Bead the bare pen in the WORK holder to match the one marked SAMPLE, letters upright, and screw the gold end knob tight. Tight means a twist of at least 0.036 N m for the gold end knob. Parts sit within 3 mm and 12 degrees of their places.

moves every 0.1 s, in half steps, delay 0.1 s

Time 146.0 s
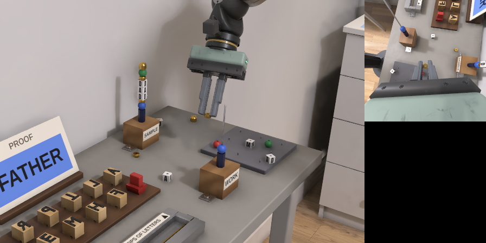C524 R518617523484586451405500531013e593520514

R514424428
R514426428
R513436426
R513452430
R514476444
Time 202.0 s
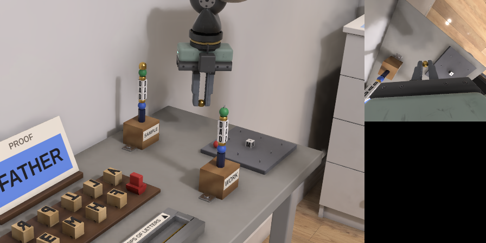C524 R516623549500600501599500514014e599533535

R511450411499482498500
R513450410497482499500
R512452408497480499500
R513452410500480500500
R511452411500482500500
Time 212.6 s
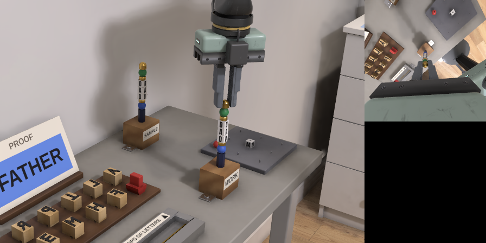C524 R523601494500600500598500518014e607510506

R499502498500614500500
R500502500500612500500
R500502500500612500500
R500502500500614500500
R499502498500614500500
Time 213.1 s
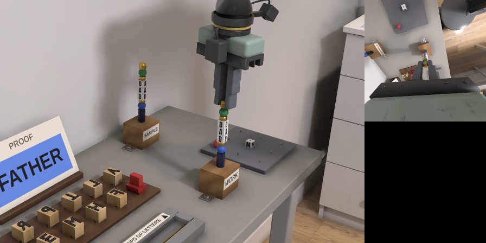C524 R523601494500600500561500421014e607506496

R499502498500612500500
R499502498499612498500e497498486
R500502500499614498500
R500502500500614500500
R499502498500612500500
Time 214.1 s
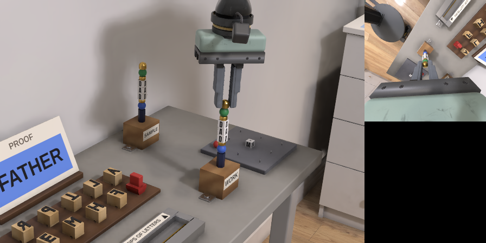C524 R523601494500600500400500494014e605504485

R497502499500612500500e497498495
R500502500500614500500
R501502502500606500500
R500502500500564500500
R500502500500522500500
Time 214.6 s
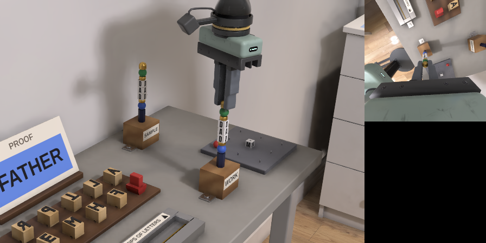C524 R523601494500600500446500584014e604504482

hold
hold
R500502500500500500510
R500502500500500500509
R500502500500498500500
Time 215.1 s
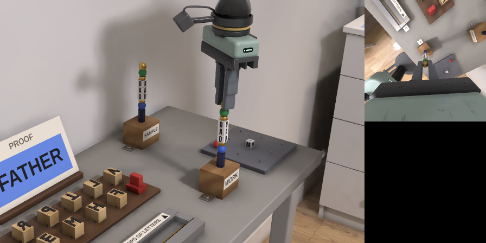C524 R523601494500600500455500589016e604504482

hold
R500500500500492500500
R500500500500452500500
R500500500500408500500
R500500500500390500500
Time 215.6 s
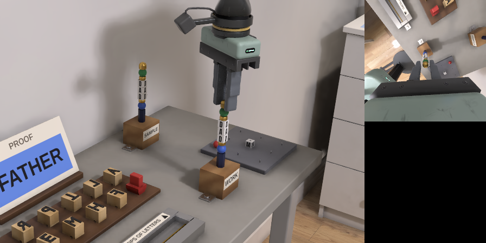C524 R523601494500600500441500581023e604504482

R500500500500388500500
R500500500500386500500
R500500500500386500500
R500500500498386501500e505502520
R502500499498386501500
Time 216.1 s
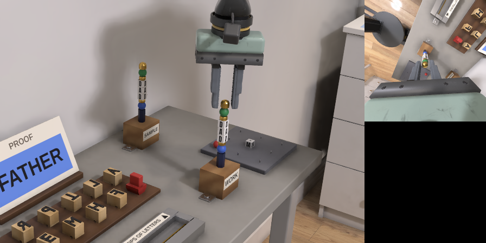C524 R523601494500600500401500487023e605504485

R501500502500386500500
R500500500500386500500
R500500500500388500500
R500500500500388500500
R500500500501386502500e505506525
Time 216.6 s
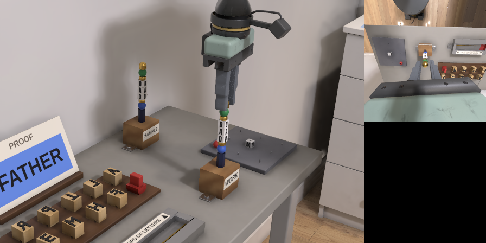C524 R523601494500600500465500406023e606505490

R501500502501386502500
R501500502500386500500
R497500499500386500500
R498500501500388500500
R501500502500388500500
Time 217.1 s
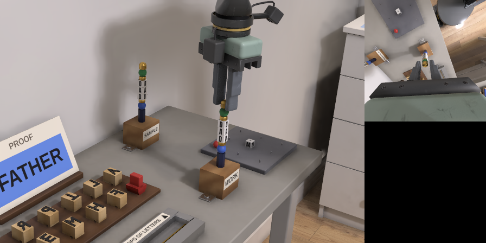C524 R523601494500600500567500426023e606506497

R500500500500386500500e503512537
R500500500500386500500
R500500500500388500500
R500500500500388500500
R500500500500388500500e500526553
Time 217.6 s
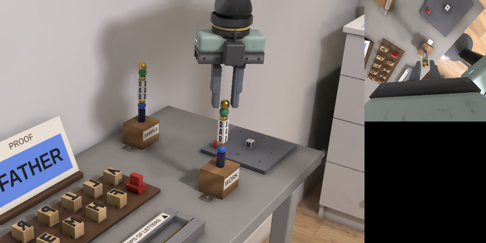C524 R523601494500600500597500524023e607510507

R500502500500386500500
R498502501498386501500
R500500500498388501500
R500500500500388500500
R499500498501394502500
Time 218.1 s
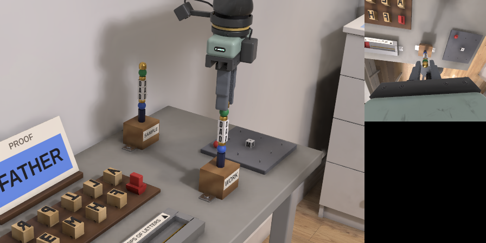C524 R523601494500600500524500597023e606518521

R499500498500434500500
R501500502500478500494
R500500500
R500502500500502500494
hold
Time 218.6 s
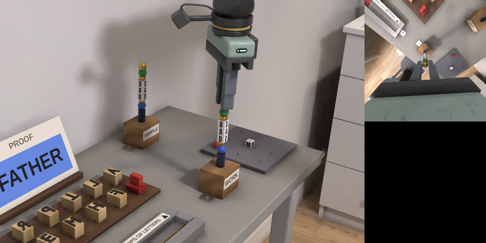C524 R523601494500600500473500596017e605524528

R500500500500508500495
R501502502500548500500
R500502500499592498495
R500502500499610498500
R500502500500612500500
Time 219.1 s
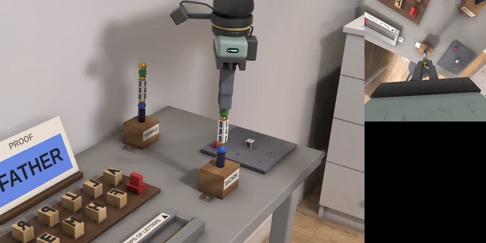C524 R523601494500600500509500600014e606520523

R502502499500614500500
R500502500500614500500
R500502500500614500500e499476454
R500502500502614499500
R500502500502612499500
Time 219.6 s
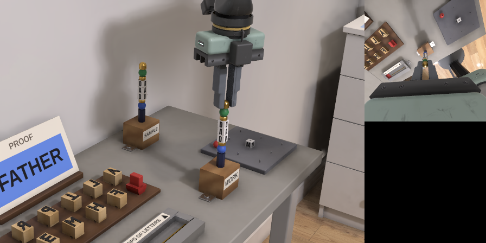C524 R523601494500600500593500538014e607511509

R500502500500612500500
R500502500500612500500
R500502500500614500500
R499502498500614500500
R500502500500612500500
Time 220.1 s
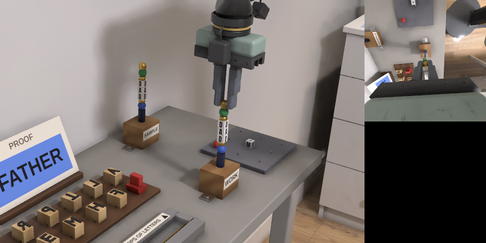C524 R523601494500600500577500436014e606506497

R500502500500612500500e497496483
R500502500500614500500
R499502498500614500500
R499502498500612500500
R500502500500612500500
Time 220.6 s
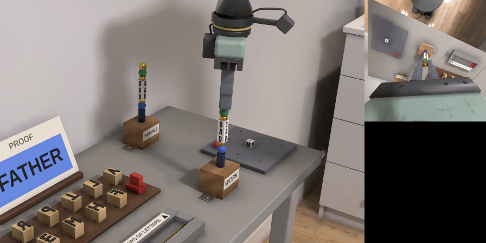C524 R524601494500600500479500402014e606505491

R500502500500614500500
R499502498500614500500
R497502499500612500500
R497502499500612500500
R500502500500614500500
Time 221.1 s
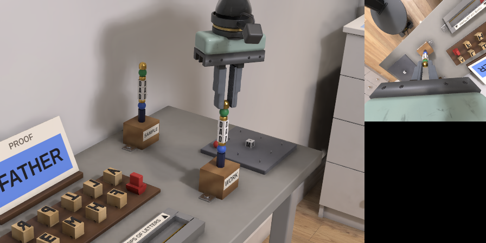C524 R523601494500600500404500472014e605504486

R500502500500614500500
R500502500500612500500
R498502501500612500500e500500496
R498502501500606500500
R500502500500566500500
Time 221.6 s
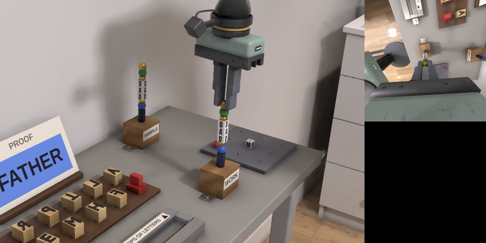C524 R523601494500600500430500572014e604504483

R499502498501522502500
R500502500
R500502500500500500500
hold
R500502500500500500510
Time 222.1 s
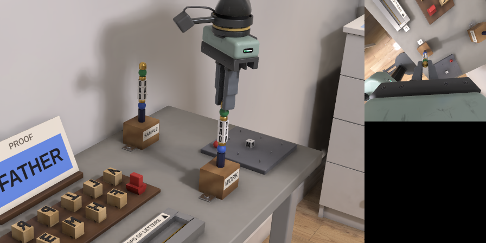C524 R523601494500600500455500589014e604504482

R500502500500500500509
hold
hold
R499500503500490500500
R498500501500450500500
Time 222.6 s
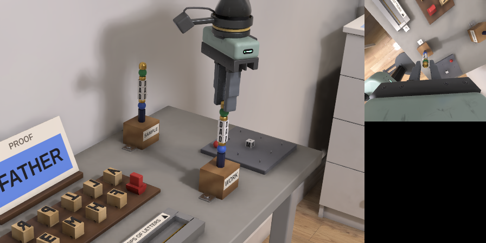C524 R523601494500600500454500589023e604504482

R500500500500408500500
R502500499500390500500
R502500499500388500500
R500500500500388500500
R500500500500386500500
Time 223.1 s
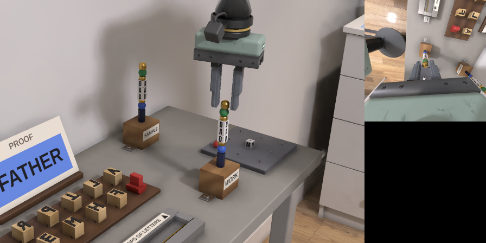C524 R523601494500600500402500519023e605504484

R500500500500386500500
R500500500500386500500e505504520
R501500502500388500500
R501500502500388500500
R502500499500386500500
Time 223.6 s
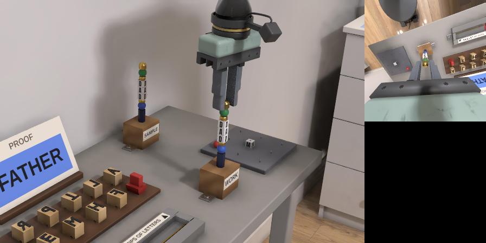C524 R523601494500600500437500422023e606505488

R500500500500386500500
R500500500500386500500
R500500500500388500500e501506527
R500500500500388500500
R498500501500386500500
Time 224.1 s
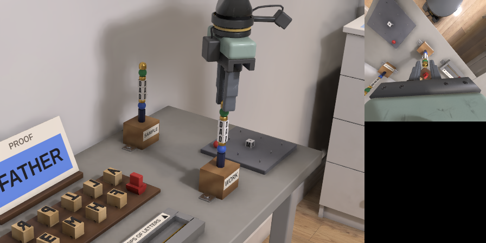C524 R524601494500600500539500408023e606505494

R498500501500386500500
R501500502500388500500
R500500500500388500500
R499500498500386500500e501514543
R500500500500386500500
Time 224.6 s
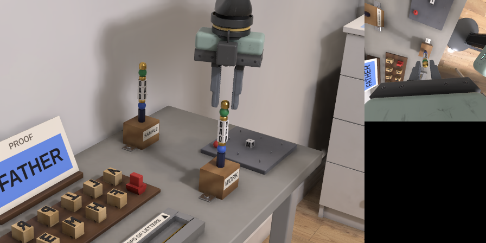C524 R523601494500600500600500492023e607508501

R501500502500388500500
R500502500498388501500
R498502501498386501500
R500500500501386502500
R499500498501388502500e497538555
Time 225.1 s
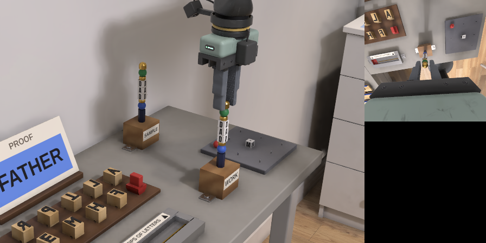C524 R523601494500600500554500584023e607514515

R500500500500388500500
R498500501500394500500
R499500498500434500500
R500500500500478500494
hold
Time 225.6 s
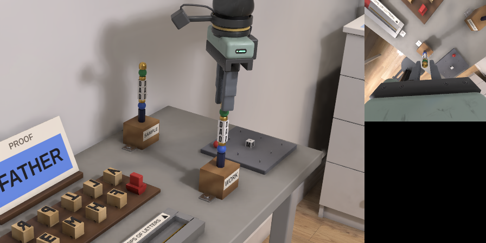C524 R523601494500600500474500596023e605523527

hold
R500502500500502500494
hold
R500500500500500500495
hold
R500500500500500500495
R500500500500508500500
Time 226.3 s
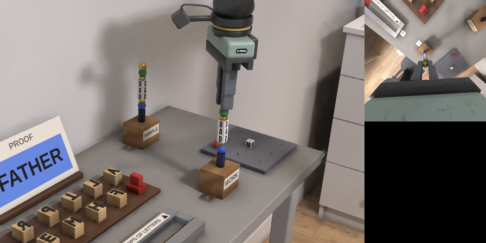C524 R523601494500600500474500596014e605523527

R500502500499548498500
R502502499499592498500
R502502499500610500500
R500502500500612500500
R500502500500612500500
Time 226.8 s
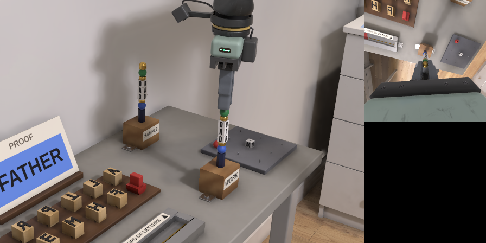C524 R523601494500600500531500595014e607517519

R500502500500614500500
R500502500500614500500
R500502500499612498500e496482461
R500502500499612498500
R500502500500614500500
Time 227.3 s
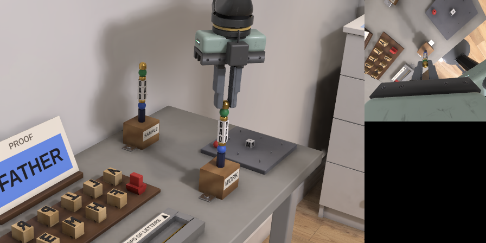C524 R523601494500600500598500518014e607509506

R500502500502614499500
R500502500500612500500
R500502500500612500500
R500502500500614500500
R500502500499614498500
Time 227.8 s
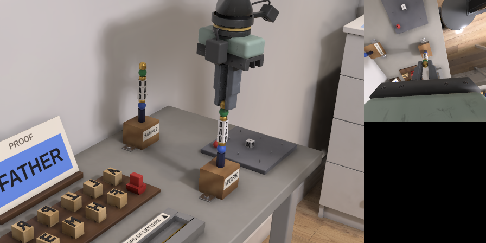C524 R524601494500600500562500421014e606506495

R500502500499612498500e497498486
R499502498500612500500
R499502498500614500500
R499502498500614500500
R500502500500612500500
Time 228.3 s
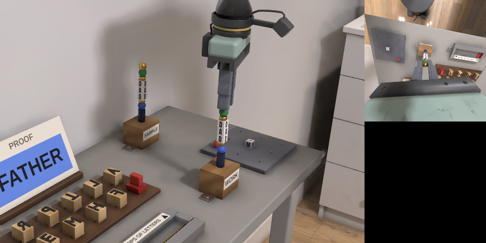C524 R524601494500600500459500409014e606505489

R500502500500612500500
R500502500500612500500
R499502498500614500500
R497502499500614500500
R498502501500614500500
